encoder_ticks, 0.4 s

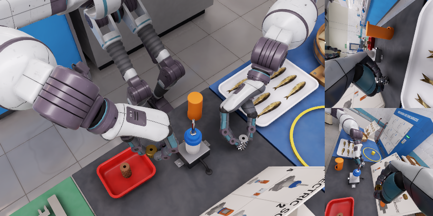R joints -8 119 54 84 133 -69 -40, 770 -410 259, 0 0 -100, 58 82 0, 16, tips 22 39 153, 30 77 155, 6 73 154. L joints 121 33 -87 102 86 -35 -59, 799 -121 43, 66 -27 -71, 37 93 -1, 21, tips 22 -37 153, 30 -78 154, 6 -79 154. Torso joints 280. Camera 1086 -565 890, -50 31 -81, 60 80 -6
1957,3403,2666,3000,3559,1268,1592,16,22,39,153,30,77,155,6,73,154,3429,2420,1062,3207,3028,1645,1382,21,22,-37,153,30,-78,154,6,-79,154,280

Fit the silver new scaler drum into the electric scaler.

1957,3403,2666,3001,3559,1268,1593,1,22,51,150,30,69,153,6,70,153,3436,2420,1068,3209,3033,1636,1385,5,22,-49,150,30,-70,152,6,-74,153,280
